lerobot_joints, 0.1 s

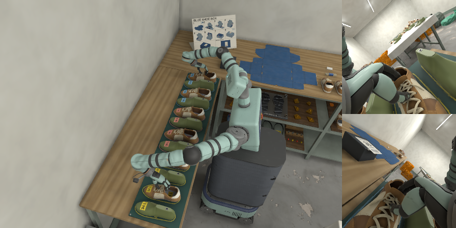R joints 116 80 -129 69 -129 155 -66, 421 -530 69, -24 -12 -96, -97 2 24, 25, tips 13 23 103, 17 61 105, 3 60 105. L joints 114 79 -130 66 -127 154 -66, 423 533 63, -25 11 -96, 97 3 -24, 32, tips 12 -17 105, 18 -62 106, 4 -62 106. Torso joints 145. Base. Camera 191 1190 1348, 19 -67 -72, -96 -29 1
{"right_j1.pos": 115.6, "right_j2.pos": 79.7, "right_j3.pos": -129.1, "right_j4.pos": 68.8, "right_j5.pos": -128.7, "right_j6.pos": 154.7, "right_j7.pos": -65.9, "right_grip.pos": 31, "right_thumb_x.pos": 12.5, "right_thumb_y.pos": 22.9, "right_thumb_z.pos": 102.8, "right_index_x.pos": 17.5, "right_index_y.pos": 61.1, "right_index_z.pos": 105.4, "right_middle_x.pos": 3.4, "right_middle_y.pos": 60.4, "right_middle_z.pos": 105.4, "left_j1.pos": 114.2, "left_j2.pos": 78.5, "left_j3.pos": -129.6, "left_j4.pos": 66.5, "left_j5.pos": -126.8, "left_j6.pos": 153.6, "left_j7.pos": -66.1, "left_grip.pos": 40, "left_thumb_x.pos": 12.1, "left_thumb_y.pos": -17.4, "left_thumb_z.pos": 104.7, "left_index_x.pos": 17.8, "left_index_y.pos": -62.4, "left_index_z.pos": 105.8, "left_middle_x.pos": 3.6, "left_middle_y.pos": -61.9, "left_middle_z.pos": 105.8, "t1.pos": 145.0, "forward.pos": 0.0, "left.pos": 0.0, "turn_left.pos": 0.0}

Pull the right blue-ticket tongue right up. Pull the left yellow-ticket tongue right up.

{"right_j1.pos": 116.7, "right_j2.pos": 80.6, "right_j3.pos": -129.6, "right_j4.pos": 70.0, "right_j5.pos": -129.2, "right_j6.pos": 154.9, "right_j7.pos": -65.8, "right_grip.pos": 34, "right_thumb_x.pos": 13.0, "right_thumb_y.pos": 18.5, "right_thumb_z.pos": 103.9, "right_index_x.pos": 17.5, "right_index_y.pos": 61.8, "right_index_z.pos": 104.9, "right_middle_x.pos": 3.4, "right_middle_y.pos": 62.0, "right_middle_z.pos": 105.0, "left_j1.pos": 115.3, "left_j2.pos": 79.9, "left_j3.pos": -129.7, "left_j4.pos": 68.2, "left_j5.pos": -127.3, "left_j6.pos": 153.3, "left_j7.pos": -65.6, "left_grip.pos": 43, "left_thumb_x.pos": 13.1, "left_thumb_y.pos": -14.9, "left_thumb_z.pos": 104.6, "left_index_x.pos": 17.8, "left_index_y.pos": -62.4, "left_index_z.pos": 105.3, "left_middle_x.pos": 3.6, "left_middle_y.pos": -63.4, "left_middle_z.pos": 105.3, "t1.pos": 144.7, "forward.pos": 0.0, "left.pos": -0.1, "turn_left.pos": 0.0}
